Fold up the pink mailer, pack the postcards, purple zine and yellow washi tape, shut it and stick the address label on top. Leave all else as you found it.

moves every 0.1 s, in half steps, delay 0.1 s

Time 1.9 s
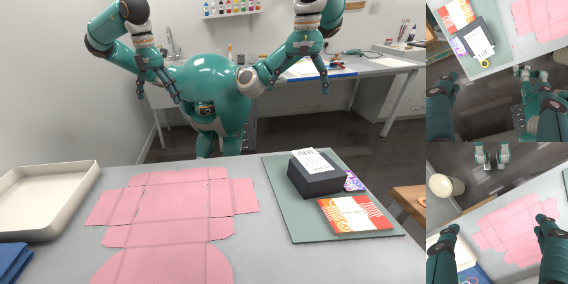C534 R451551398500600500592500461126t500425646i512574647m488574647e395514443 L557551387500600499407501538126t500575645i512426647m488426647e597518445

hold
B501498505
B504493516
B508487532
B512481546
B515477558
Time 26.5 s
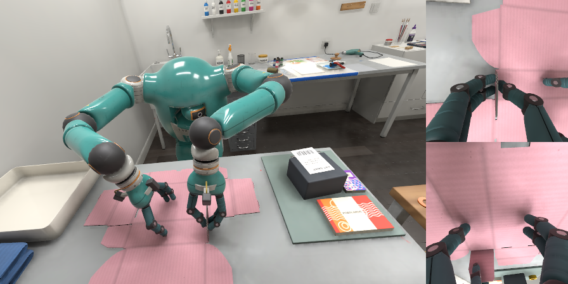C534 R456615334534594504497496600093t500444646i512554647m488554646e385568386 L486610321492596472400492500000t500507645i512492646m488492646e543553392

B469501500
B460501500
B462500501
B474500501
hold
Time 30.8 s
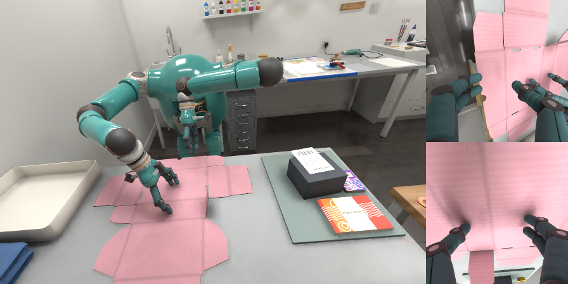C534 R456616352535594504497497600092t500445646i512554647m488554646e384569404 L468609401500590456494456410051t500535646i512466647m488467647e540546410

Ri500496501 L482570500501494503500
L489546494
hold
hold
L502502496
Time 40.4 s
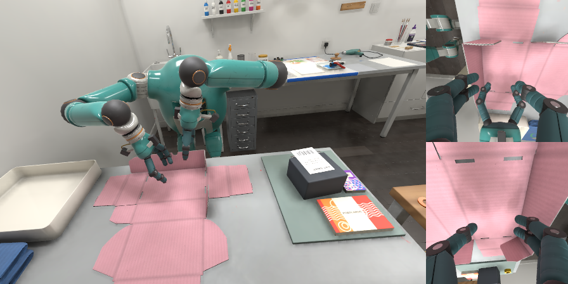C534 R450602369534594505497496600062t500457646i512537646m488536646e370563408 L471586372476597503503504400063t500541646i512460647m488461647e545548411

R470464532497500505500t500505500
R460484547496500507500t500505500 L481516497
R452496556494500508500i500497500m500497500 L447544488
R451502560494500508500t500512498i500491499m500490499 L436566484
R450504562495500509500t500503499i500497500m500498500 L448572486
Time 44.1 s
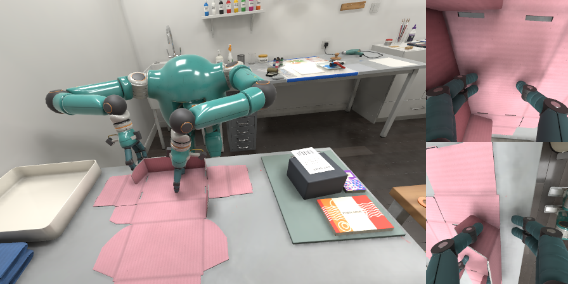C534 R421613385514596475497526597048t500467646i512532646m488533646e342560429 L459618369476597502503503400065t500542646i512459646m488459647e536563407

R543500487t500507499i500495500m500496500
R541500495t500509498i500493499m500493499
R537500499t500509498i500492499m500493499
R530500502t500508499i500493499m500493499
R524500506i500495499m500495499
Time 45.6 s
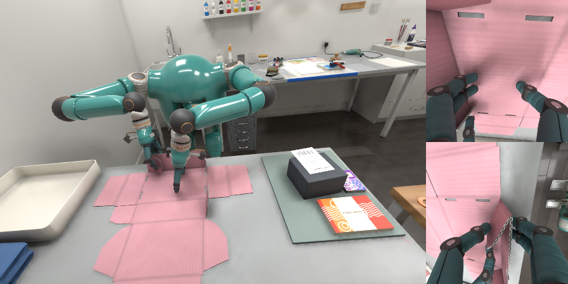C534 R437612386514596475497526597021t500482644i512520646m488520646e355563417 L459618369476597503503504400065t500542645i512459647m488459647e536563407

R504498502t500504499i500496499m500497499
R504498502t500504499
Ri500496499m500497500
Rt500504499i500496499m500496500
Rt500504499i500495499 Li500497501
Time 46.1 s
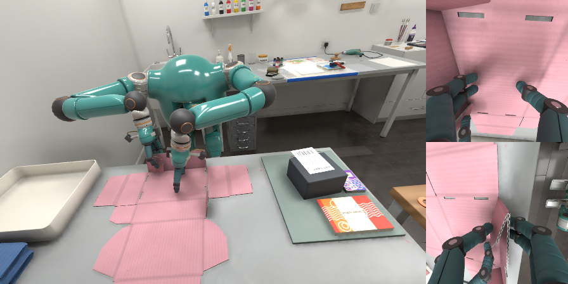C534 R438612387514596475497526597015t500485644i512517645m488518645e356563416 L459618369476597503503503400065t500542645i512459647m488459647e536563407

Rm500496499
Rt500505499i500494499m500495499
Ri500494499m500494499 Lt500502500
Rt500504499
Rt500504499i500494499m500495499
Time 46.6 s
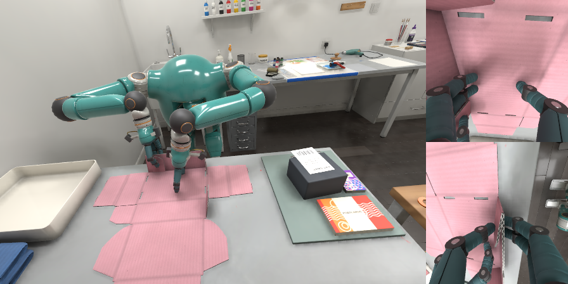C534 R438612387514596475497526597007t500489643i512513645m488514645e356563416 L459618369476597503503503400066t500542645i512459647m488459647e536563407

Rt500504499
Rm500495499 L502518501
Rt500505499i500494498 L502514501
R501500498 L502508501i500496501
R512500499i500493498m500495498 L513506500500500500500
R525500500t500505498m500494498 L527506501
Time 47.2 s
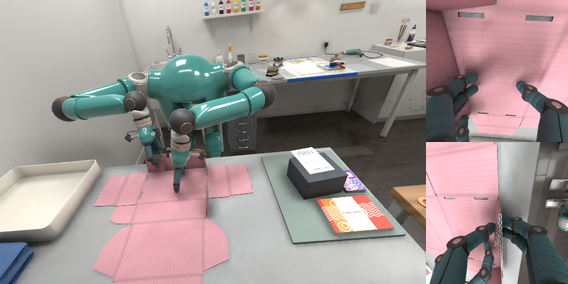C534 R438612387514596475497526597005t500490644i512512646m488513646e356563416 L459618369476597503503504400067t500543645i512459647m488459647e537563407

R534502500t500506498e528500481 L535506502i500496500
R536502501e533498481 L537506503t500500501
R536500501e530500482 L535506502t500499500i500497500
R532502499 L533506502t500499500
R521502500 L523506503t500495500i500503500m500503500
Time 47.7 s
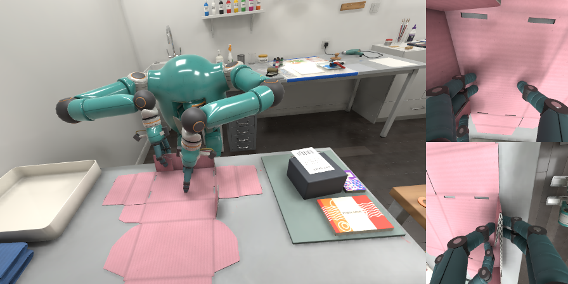C534 R446612387514596475497526597005t500490644i512512646m488512646e363563412 L467618369475597502503503400069t500544646i512457647m488459647e543563409

R509502500 Lt500492500i500507500m500506500
Lt500492499
Lm500503500
Rt500505498i500494498m500496499 L503508499t500499500i500504500m500499500
R501500498t500502499i500498499m500498499 L501516498t500502500i500502500m500497500
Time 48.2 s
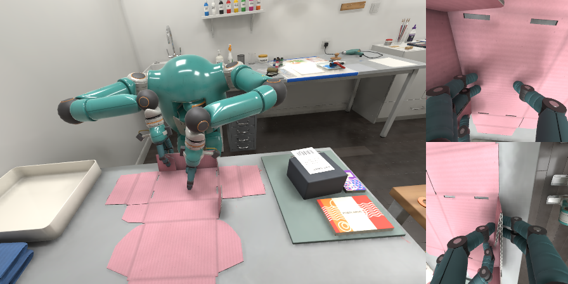C534 R448612388514596475497526597005t500490644i512512646m488512646e365563410 L469618370475597503503504400057t500536645i512459647m488464647e546563410

R502498496t500499500i500501500m500501500 L501524498t500506501i500499500m500495500
R500490496t500498500i500502500m500502500 L503526499t500508501i500500501
R500490496t500497500i500503500m500503500 L503526499t500509501
R500494496t500496500i500504500m500504500 Lt500510501
R501502498t500486500i500511499m500512499 L499502497500500500500t500511501
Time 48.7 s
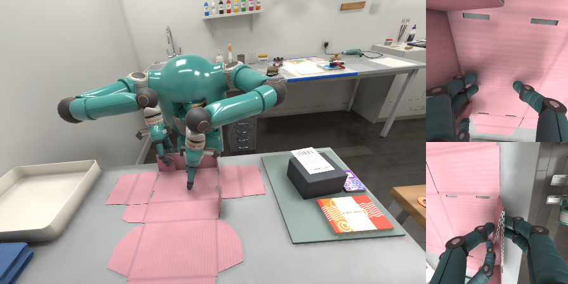C534 R448610387514596475497526597013t500486645i512517647m488516646e366563410 L469618370475597502503503400060t500537645i512459646m488460647e546563410

Rt500481500i500515499m500516500 Lt500512501
Rt500481500i500511500m500511500 Lt500508501
Rt500487500i500505501m500504501 Lt500502500
Rt500499500 L500504500t500499500i500502500
Rt500504500i500499500 Lt500497500
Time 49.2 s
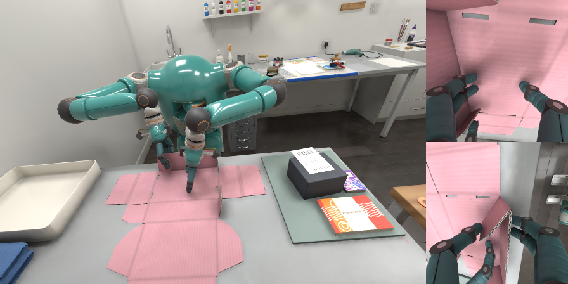C534 R448610387514596475497526597046t500465645i512529647m488529647e366563410 L469618369475597503503503400071t500547646i512458647m488460647e546563410

Lt500496500
Rt500505501 Lt500495500
hold
Lt500496499
Rt500502500 Li500503500
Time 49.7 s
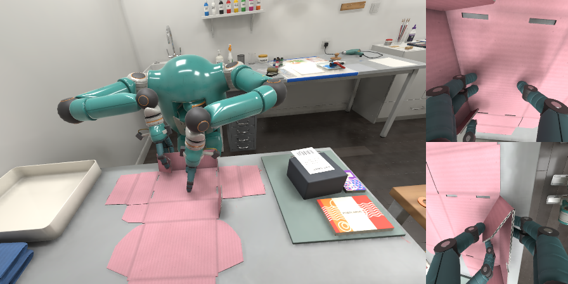C534 R448610387514596475497526597039t500471646i512528646m488528647e366563410 L469618369475597502503503400067t500543646i512458647m488460647e546563410

Lt500497500
R498478499 L500510500t500500501
R498444499 L502520501t500501500
R493430496496492498500t500500499 L502526501501500498500t500502500
R480442492495480497500t500499499i500499500
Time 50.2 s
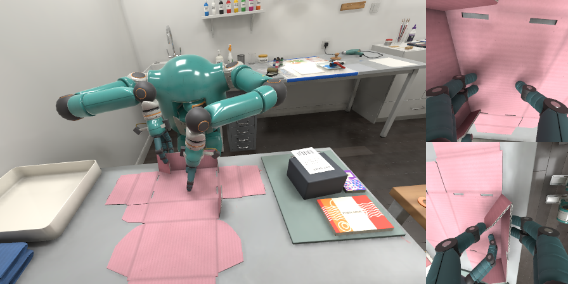C534 R448600387516595474495527596039t500473646i512529647m488528647e365558411 L469618369475597502503503400065t500541645i512458646m488460647e546563410

R462466482493466496500 Li500503501
R446486474491452495500t500499500 Lt500502501
R438498472489444494500
R434502470488442493500 Li500504502
R435502468488440493500
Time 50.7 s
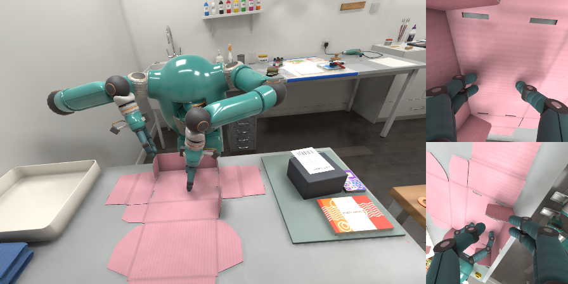C534 R434595382531592475457537582040t500471645i512528646m488528647e348559424 L469618369475597502503503400065t500541645i512458646m488460647e545563410

R435502468488440493500 Lt500503501
R437502469488440493500
R435502468488440493500e470500536 Lt500503501
R435502468488440493500
R436502467486438493500
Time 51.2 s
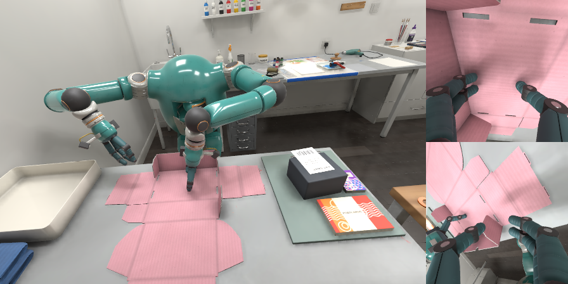C534 R418595375546587485426547547040t500471645i512528646m488528647e338560434 L469618369475597503503503400065t500541645i512459646m488460647e545563410

R440506468486442493500
R445512471487446495500 Lt500503501
R457526478490458497500 Lt500504501
R473546483495472497500
R485562490496484498500
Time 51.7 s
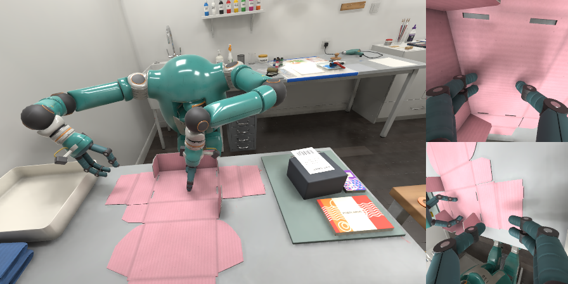C534 R403599368555584499416555504040t500471645i512528646m488528647e337564434 L469618369475597502503503400065t500541646i512459647m488460647e545563410

R494572495
R499564497 Li500504501
R501546498
R501526498
hold
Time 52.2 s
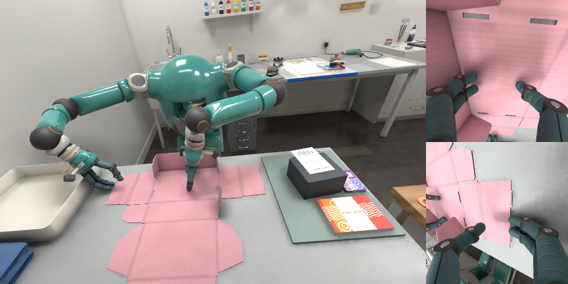C534 R402614368555584500416555499040t500471645i512528646m488528647e337571435 L469618369475597502503503400065t500541646i512459647m488460647e545563410

Lt500505500
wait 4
R499504497
hold
Lt500505501
Li500503501
hold
Rm500501500
R501506498i500501500
R501508498
hold
R501506498502500501500m500502500
Ri500502501
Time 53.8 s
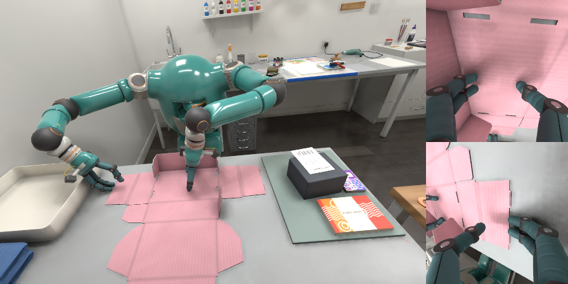C534 R402615368555584500416555499038t500471645i512527646m488526646e337571435 L469618370476597502503503400065t500542646i512459646m488460647e545563410

Rm500503500
R502506496i500503501
R509506496m500503501 Li500502501
R516506495
R522508493i500503501
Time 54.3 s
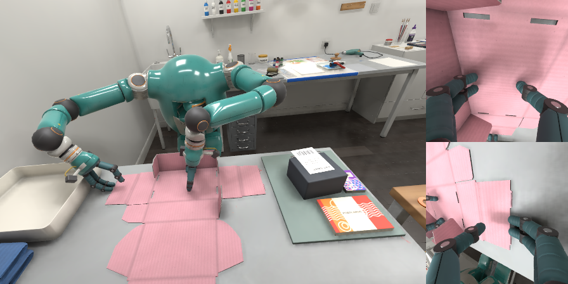C534 R403615368554584500416554499040t500471645i512528646m488528646e338571434 L469618370476597502503503400065t500542646i512459646m488460647e545563410

R523506494t500504501i500497501m500497501
R522498493t500503500i500497500m500497500
R521490495t500506499i500493499m500493499
R521484495t500506498i500489498m500489498
R521474495t500503499i500490498m500490498
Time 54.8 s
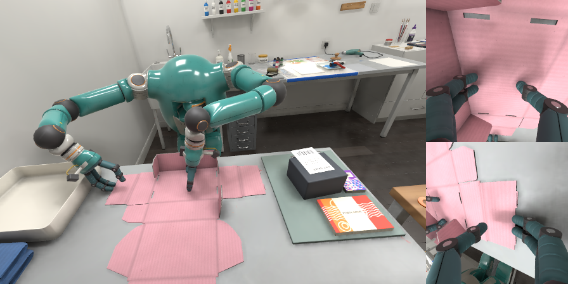C534 R405612367553585500415553500040t500477645i512534647m488534647e339571432 L470618369476597502503503400066t500542646i512459646m488460647e546563410

R526468498 Li500501502
R533466497t500499500
R539468498 Lt500504500
R548472498
R557478498e516494482
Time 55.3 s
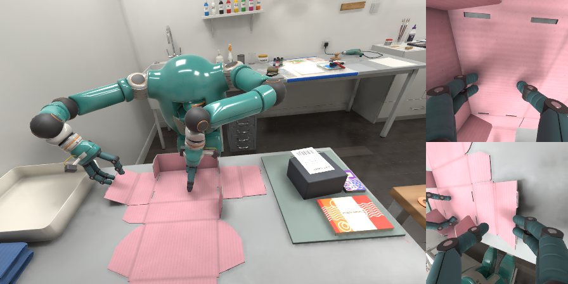C534 R410602367552585500415552500040t500477644i512534646m488534646e341568430 L470618369476597503503503400067t500544645i512460647m488460647e545563410

R559488499t500501500i500489499m500489499 Lt500502500
R562500499t500502500i500491500m500491500 Li500500501
R557512498502498496500t500504499i500495501m500495501 Lt500500501
R546518499501500503500t500506499i500497501m500498501 Lt500499500
R531522501500500513500t500502501i500502503m500502503 Lt500499501i500499502
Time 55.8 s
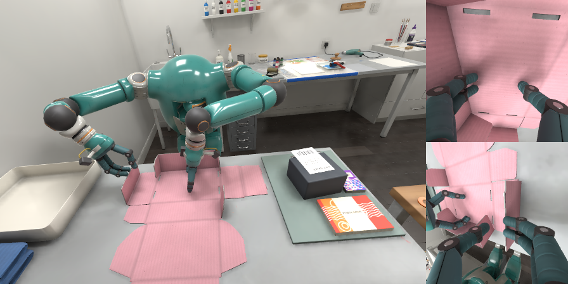C534 R424600367552585500415552499018t500481644i512516643m488516644e347567424 L470618369476597503503503400068t500545645i512459646m488460647e545563410

R512526504500500530500t500501502i500501503m500501503 Lt500499501
R493526505500500538500t500501501i500502503m500502503 Lt500498501
R486524504501500532500t500503501i500502504m500502504 Li500500501
R492512498500500518500t500504500i500502501m500503501 Lt500498500
R495510497501500512500t500504500
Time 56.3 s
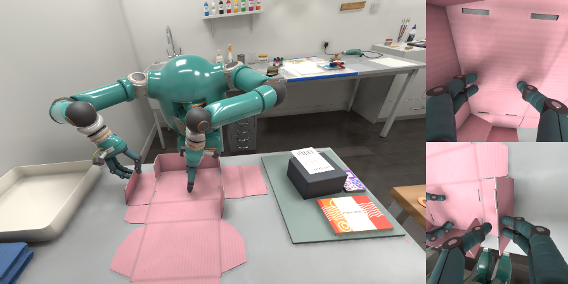C534 R423604369530595500405530499016t500483645i512516647m488516647e352565419 L470618369476597502503503400067t500544646i512459647m488460647e545563410

R495510497500500509500t500505500 Lt500498500
R495508497501500507500t500504500
R494508499501500507500t500504500 Lt500497500
R495508497501500507500t500505500
R495508497500500509500
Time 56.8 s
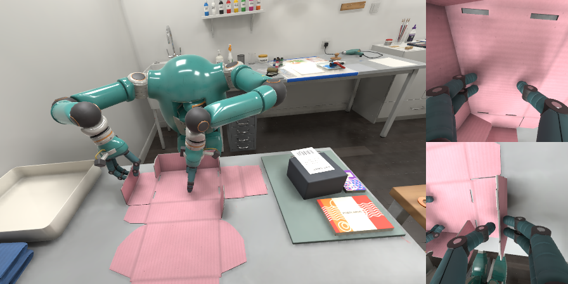C534 R421606369522598500402522499011t500490645i512518647m488518647e354564418 L470618369476597502503503400067t500543645i512458646m488460647e545563410

R495510497500500509500t500504500 Li500502501
R494510499499500506500t500501500i500498500m500498500
R494508499499500506500t500503498i500495499m500495499 Lt500497501
R496506498500500509500t500507496i500492498m500492498 Lt500496501i500502502
R508494497496500512500t500509495i500491497m500492497
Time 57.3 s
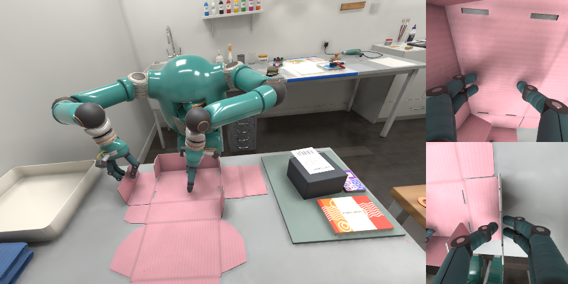C534 R419608369515599500401515499005t500494644i512516646m488517646e355564417 L470618369476597502503503400067t500543645i512458646m488460647e545563410

R514480498493500514500 Li500503502
R519474499490500515500t500506498i500493498m500493498 Lt500496500
R523474499490500515500t500506497m500494498
R528470499488500514500 Li500503501
R532466499486502513500t500507496i500493497
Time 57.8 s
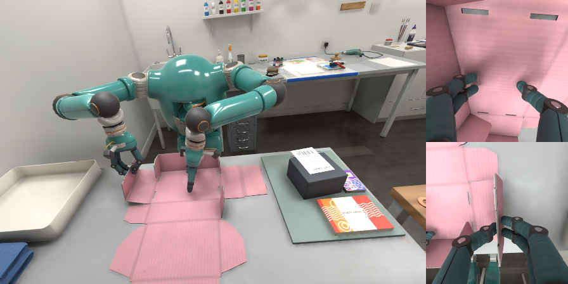C534 R425601369500600491400500499000t500497643i512514646m488514645e362559413 L470618369476597502503503400067t500543646i512458647m488460647e545563410

R537468499485502510500 Lt500495500i500504501
R541470499485502508500
R546476499483500507500e540474485
R543482500486500504500e533472488
R526490498493500501500e518482496
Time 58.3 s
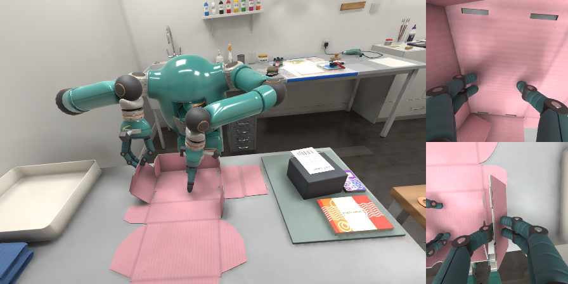C534 R434594369492597478400492500000t500496644i512513645m488514645e370554409 L470618369476597502503503400067t500543646i512458647m488460647e545563410

Li500504501
R502504496498500499500t500509496i500495499m500494499 Lt500494500i500505501
hold
hold
Lt500494499
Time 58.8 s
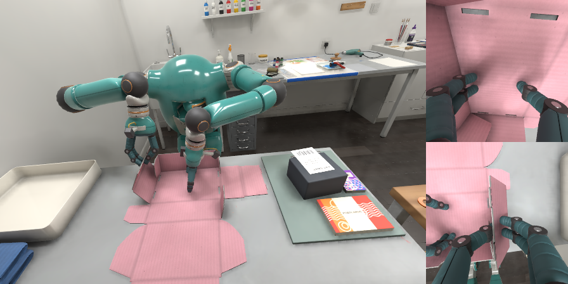C534 R436593369491597476400491501001t500496644i512512646m488514645e372552408 L470618369476597502503503400066t500542646i512458647m488460647e545563410

Rt500507496i500497498m500495499
R495504497t500502499i500499500m500499500
R491504495t500499500i500501500m500501500 Li500505501
R488506496t500498500i500502500m500502500 Lt500496500
R490502497t500499500i500501500m500501500
R488492496t500499500i500501500m500501500
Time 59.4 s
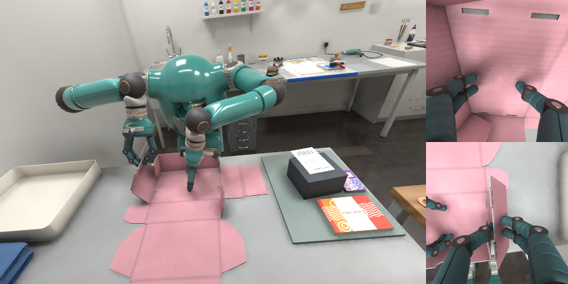C534 R434593369491597476400491501005t500494645i512514646m488517645e370552409 L470618369476597503503504400065t500541645i512459646m488460647e545563410

R484478496t500489500i500507500m500507500 Lt500496501
R478456495501500498500t500479501i500516501m500519501e486468513
R473442488504500493500t500490501i500505501m500506501e481456519 Lt500497501
R473448465508498480500t500488500i500509500m500510500e474474520
R474464441513496466500t500492500m500504500
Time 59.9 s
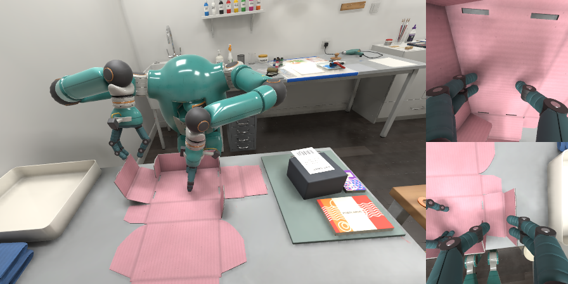C534 R429583368496597477400496500030t500479646i512524647m488528646e367546412 L470618369476597502503503400065t500541646i512459646m488460647e545563410

R475482419520494454500i500504500m500503500
R478494409522494446500m500499500 Lt500498500
R481502416520494449500m500497500
R484506424516496456500
R487522439511496465500
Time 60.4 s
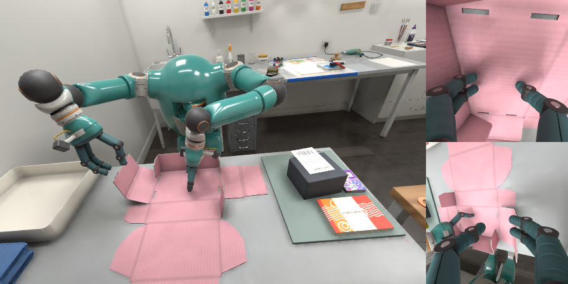C534 R424579347539592495408539498041t500471645i512528647m488529646e366551412 L470618369476597502503503400065t500541645i512459646m488460647e545563410

R490544459508498477500
R494564477505500487500 Lt500499500i500506501
R497578489
R497584496
R499584497 Lt500499501
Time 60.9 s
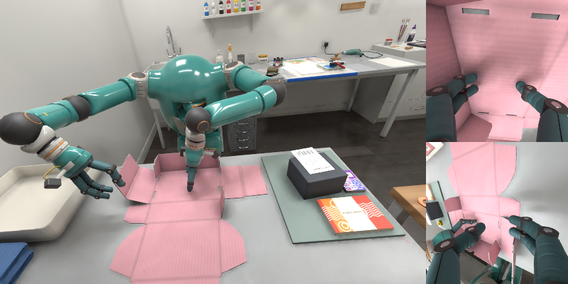C534 R423593340553585501415553499040t500471645i512528647m488528646e370561408 L470618369476597503503503400065t500541645i512459646m488460647e545563410

R499584497
R499584497
R501570498
R501548498
R499526497
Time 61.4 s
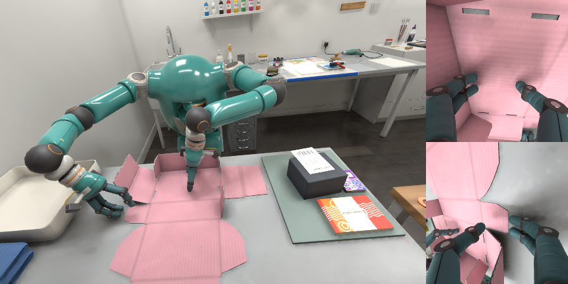C534 R423615340553585500415553499040t500471645i512528647m488528646e367572410 L470618369476597502503503400065t500541646i512459646m488460647e546563410

Lt500500501
Rm500500501
Rm500501501
R501508498 Li500505501
R505508498i500503500m500502501 L497530501t500499500
R515508497 L498534499t500500499
R522508496i500503501 Li500504502
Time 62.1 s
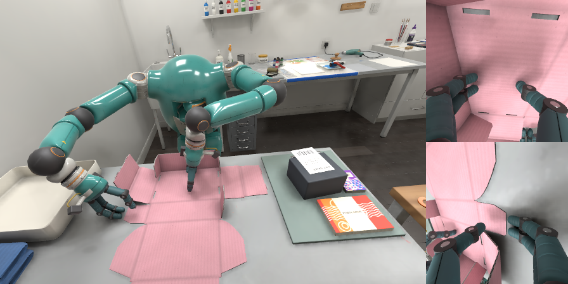C534 R423615340553585500415553499038t500471645i512526646m488526646e367572410 L470618369476597502503503400065t500542646i512459646m488460647e546563410

R522508496i500503501m500503501 L497534501
R520500497 Lt500500501
R518492496501498498500
R515484497 L498534499
R514480496i500497500m500496500
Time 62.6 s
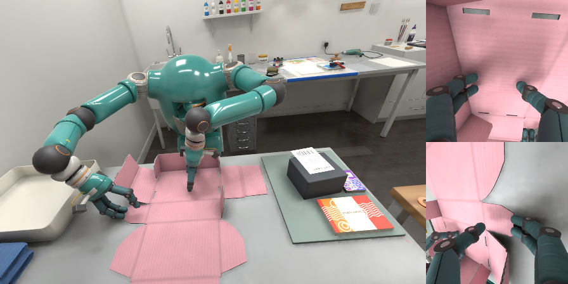C534 R427613339552585500415552499045t500471645i512533647m488533648e370571409 L470618369476597503503504400065t500542645i512459646m488460647e545563410

R515474497i500494499m500493499
R520470497i500492499m500492499
R529466497i500491499m500490499
R538466497i500489498m500489498 Lt500501501
R546470499i500488498m500487498 Li500504502
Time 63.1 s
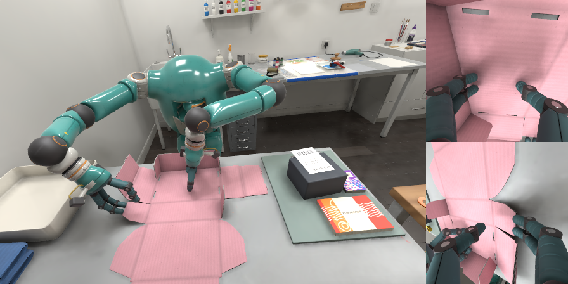C534 R429605339552586500414552499047t500471645i512535648m488535648e372567407 L470618369476597503503503400065t500542645i512459647m488460647e545563410

R552478500i500487498m500486498
R557488498i500489499m500488499
R556500497
R549506496i500501501m500500501 Li500503502
R547510497i500505502m500504502
